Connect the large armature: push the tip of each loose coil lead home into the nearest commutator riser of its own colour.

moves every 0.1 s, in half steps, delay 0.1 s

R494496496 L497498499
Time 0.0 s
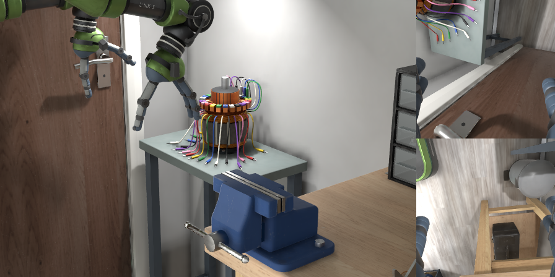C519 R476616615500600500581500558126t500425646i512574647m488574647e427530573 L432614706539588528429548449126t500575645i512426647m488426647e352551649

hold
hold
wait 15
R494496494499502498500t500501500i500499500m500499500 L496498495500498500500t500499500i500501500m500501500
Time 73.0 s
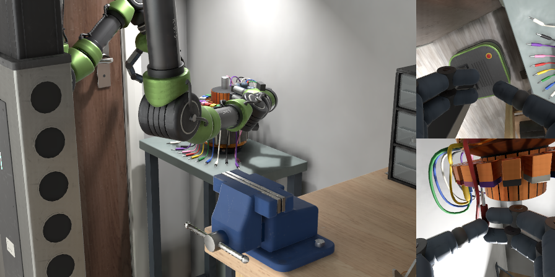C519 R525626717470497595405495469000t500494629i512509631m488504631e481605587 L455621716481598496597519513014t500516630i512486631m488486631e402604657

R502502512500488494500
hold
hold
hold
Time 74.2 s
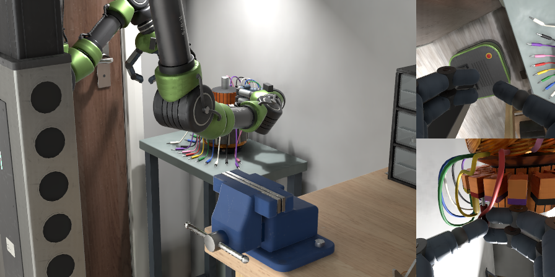C519 R526628721459498591409500459000t500494629i512509631m488504631e486603595 L455621716481598496597519513014t500516630i512486631m488486631e402604657

hold
hold
R499510496t500521481i500480486m500483487
R499516496t500522480m500482486
R499522496i500479485
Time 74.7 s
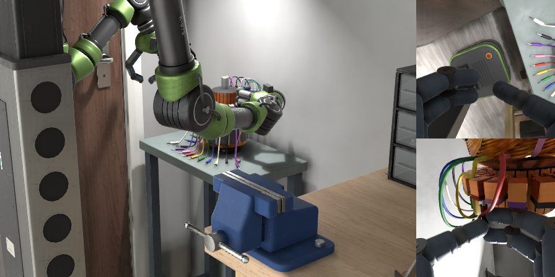C519 R527629721459498591409500459000t500494629i512509631m488504630e487603595 L455621716481598496597519513014t500516630i512486631m488486631e402604657

R499522496
R499520496498500501500
hold
hold
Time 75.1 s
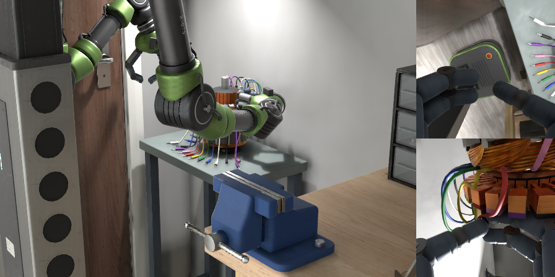C519 R527631721459497591409500459000t500494629i512509631m488503630e487603596 L455621716481598496597519513014t500516630i512486631m488486631e402604657

hold
R499516496
R499518496
R499520496
hold
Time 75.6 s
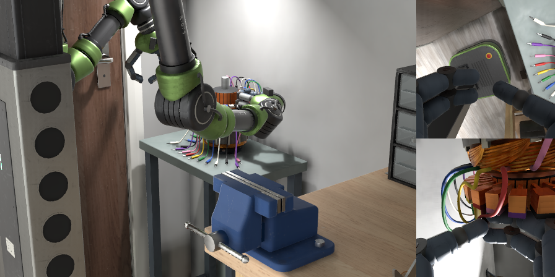C519 R527631721459497591409500459000t500494629i512509631m488503630e487603596 L455621716481598496597519513014t500516630i512486631m488486631e402604657

hold
hold
R499512496
R499506496
R499502496
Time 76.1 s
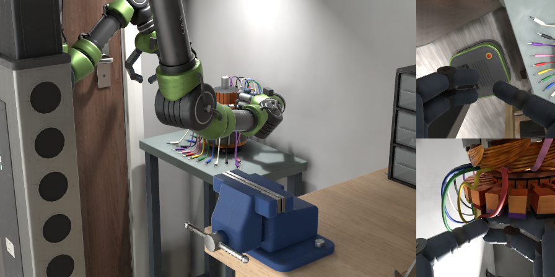C519 R527631721459497591409500459000t500494629i512509631m488503630e488603596 L455621716481598496597519513014t500516630i512486631m488486631e402604657

R499498496i500479486
R498496494t500516486i500485490m500489491
Rt500502496i500496496m500501497
Rt500492501i500505499m500510500
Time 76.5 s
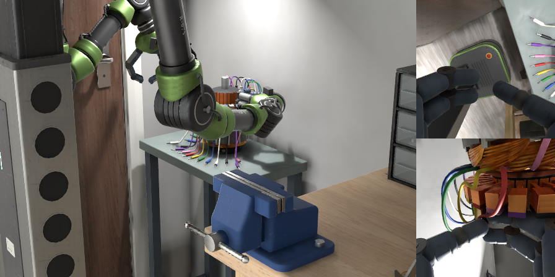C519 R527631721459498591409500459000t500494629i512509631m488503630e487603595 L455621716481598496597519513014t500516630i512486631m488486631e402604657

Rt500490501i500507499m500511500
R501498496t500489502i500508500m500510501
Rt500495501i500504501m500505501
Rt500499500m500501500
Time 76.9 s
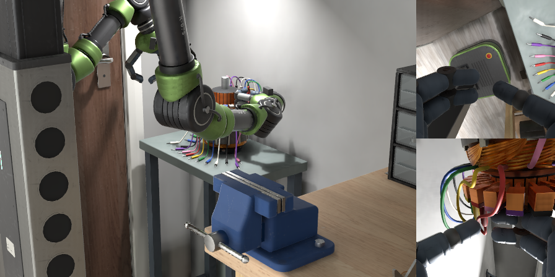C519 R526630720459498591409500459010t500486629i512513630m488513630e487603595 L455621716481598496597519513014t500516630i512486631m488486631e402604657

R499498498i500499500
R503498490i500499500
R506498481
R512496468
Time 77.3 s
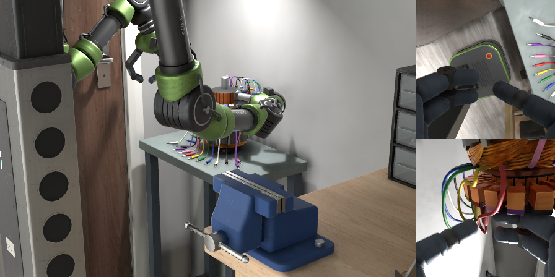C519 R527630720459498591409500459015t500483629i512515631m488515631e487603595 L455621716481598496597519513014t500516630i512486631m488486631e402604657

R516492460
R512492468
R507494483
hold
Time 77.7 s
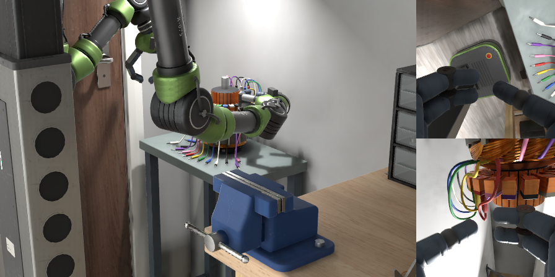C519 R529629714459498591409500459015t500483629i512515631m488515631e485604591 L455621716481598496597519513014t500516630i512486631m488486631e402604657

hold
hold
R502506480490516484500
R504514463480530467500
R502522453468540456500
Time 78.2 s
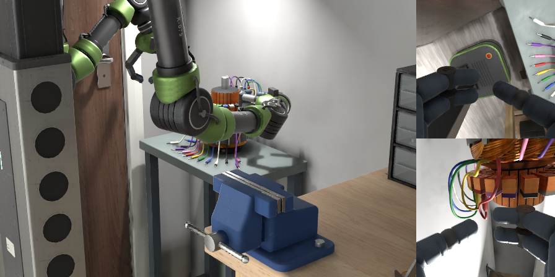C519 R530630714461500592408501461015t500483629i512515631m488515631e485604590 L455621716481598496597519513014t500516630i512486631m488486631e402604657

R501524455461540455500
R497526463455538457500
R496528470447534459500
R494530477441530466500
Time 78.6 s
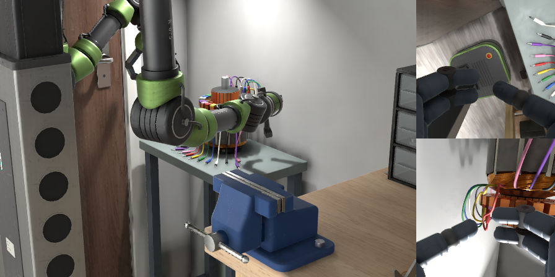C519 R530635706487528595404520481015t500483629i512515631m488515631e476605579 L455621716481598496597519513014t500516630i512486631m488486631e402604657

R490532482436526474500
R488534485432520482500
R488532489429516491500
R486532490427508505500
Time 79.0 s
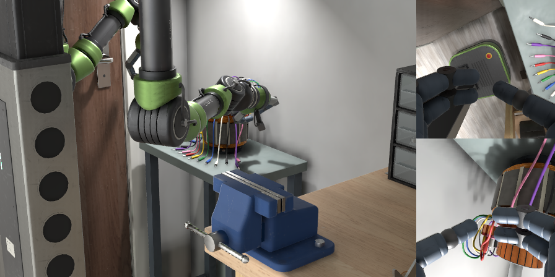C519 R530641703509560579406531487015t500483629i512515631m488515631e475605577 L455621716481598496597519513014t500516630i512486631m488486631e402604657

R487530494426502513500
R487528494428496524500
R489526493429490527500
R491522493433486532500
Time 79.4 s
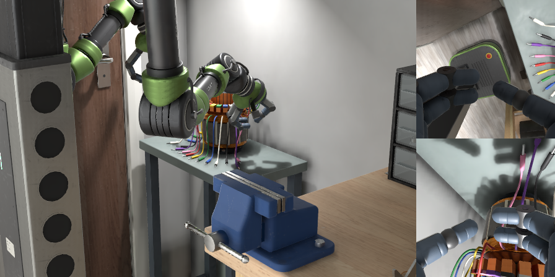C519 R528647701509585551404521481015t500483629i512515631m488515631e479605590 L455621716481598496597519513014t500516630i512486631m488486631e402604657

R493520492436482535500
R493520492439478538500
R493520492444476539500
R495512493461484529500
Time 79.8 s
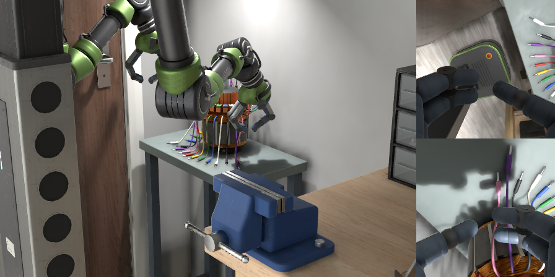C519 R526652699484598509406488468015t500483629i512515631m488515631e487600608 L455621716481598496597519513014t500516630i512486631m488486631e402604657

R499504496480492516500
hold
R499498496
hold
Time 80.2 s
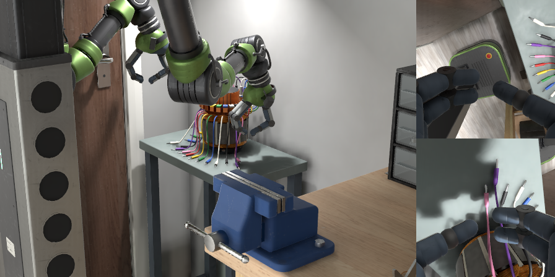C519 R525654698471595491411470465015t500483629i512515631m488515631e492596617 L455621717481598496597519513014t500516630i512486631m488486631e402604656

R501500496t500503500i500498500m500497500
R501512485501502497500t500505497i500496498m500496498
R503524471501504497500t500502500i500498500m500498500
R501532461501506497500t500505497i500496498m500496498
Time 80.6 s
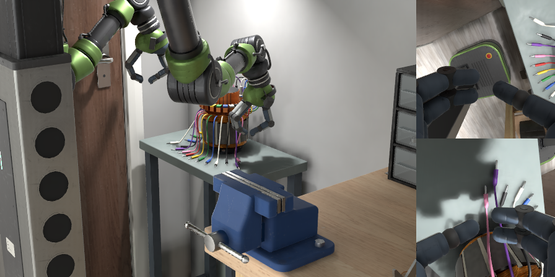C519 R525654698472596491411471465010t500486629i512513630m488513630e492596617 L455621716481598496597519513014t500516630i512486631m488486631e402604657

R503534461501506497500t500499501i500501501m500501501
R501540468501506497500i500501501m500500501
R501544478501504497500t500498502i500501501m500501501
R496546495
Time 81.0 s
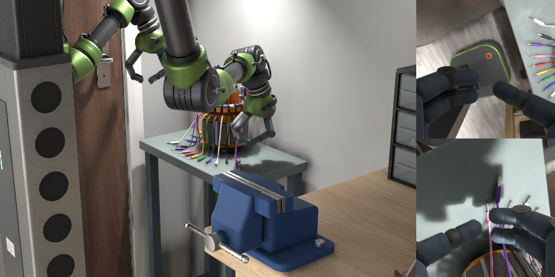C519 R526660692473596493409472468008t500487628i512512630m488512630e490599611 L455621716481598496597519513014t500516630i512486631m488486631e402604657

R493540509
R483530523
R475520530
R465512532
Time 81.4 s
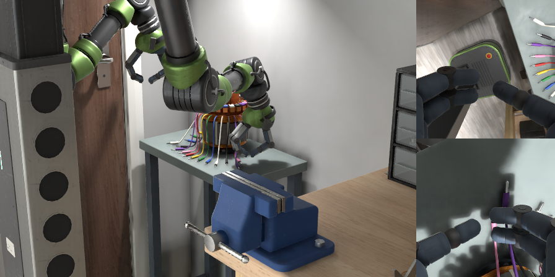C519 R525668692474596493409473469009t500486629i512512630m488512630e490598612 L455621716481598496597519513014t500516630i512486631m488486631e402604657

R462506530
R471502521
hold
hold
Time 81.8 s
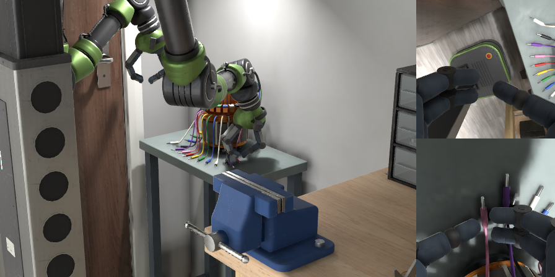C519 R519669698474596493409473469009t500486629i512512630m488512630e489597616 L455621716481598496597519513014t500516630i512486631m488486631e402604657

hold
R507482483
R511466471
R514460461500502500500
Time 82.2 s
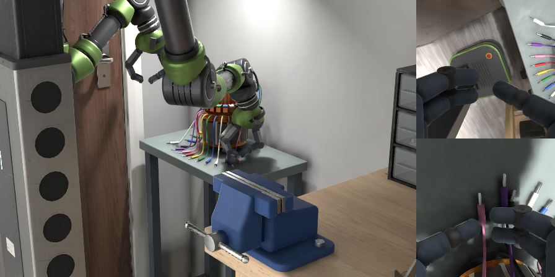C519 R519669698474596493409473469009t500486629i512512630m488512630e489597616 L455621716481598496597519513014t500516630i512486631m488486631e402604657

R513470464
R507500478
R501530497
R492540524
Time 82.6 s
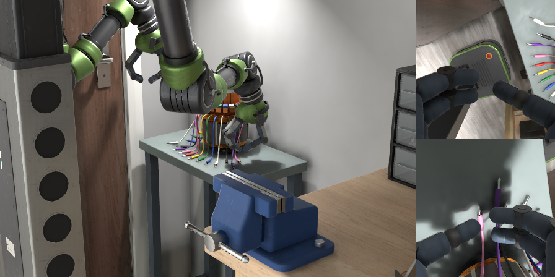C519 R521664692474596493409473470009t500486629i512512630m488512630e488599610 L455621716481598496597519513014t500516630i512486631m488486631e402604657

R487532541
R486522539
R490518525
R493516511
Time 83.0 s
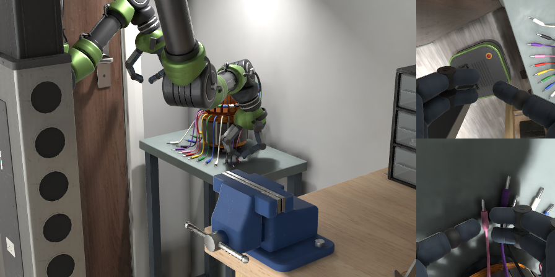C519 R519670698473596493409473470009t500486629i512512630m488512630e489597616 L455621717481598496597519513014t500516630i512486631m488486631e402604657

R497512503
hold
R499502498501500502500
R499502496
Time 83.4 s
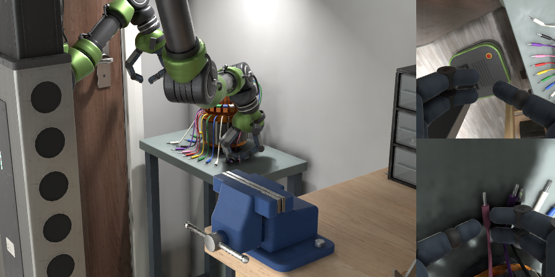C519 R519672699474596493409473470008t500487629i512512630m488512630e489596618 L455621716481598496597519513014t500516630i512486631m488486631e402604657

Rt500499501
hold
hold
R496500495t500498502m500501501
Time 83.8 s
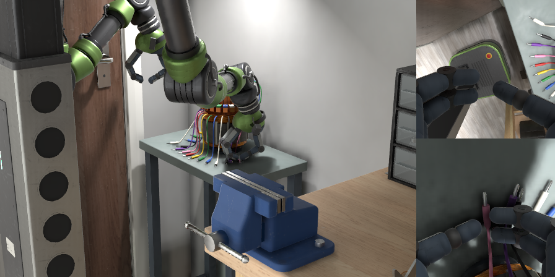C519 R519672699473596493409472470008t500487629i512512630m488512630e490596618 L455621716481598496597519513014t500516630i512486631m488486631e402604657

R494500494
hold
R494500496
hold
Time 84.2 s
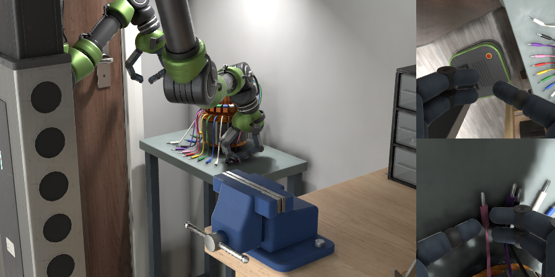C519 R518672699473596493409472469009t500487629i512512630m488513631e489596618 L455621716481598496597519513014t500516630i512486631m488486631e402604657

Rt500503501i500496500m500495500
Rt500505500i500495500
Rt500505500i500495500m500494499
Rt500505500i500495500m500494500
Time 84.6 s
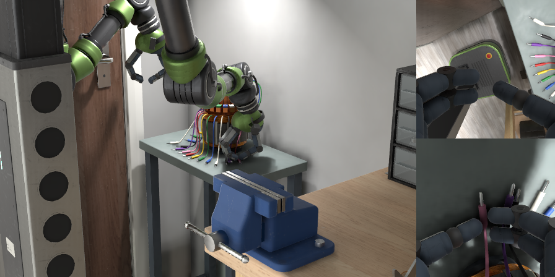C519 R518672699473596493409472470006t500488630i512511631m488511631e489596618 L455621716481598496597519513014t500516630i512486631m488486631e402604657

Rt500501500i500500499m500495500
Ri500500499m500495500
Rt500501499i500499499m500499499
Rt500504498i500497499m500498498
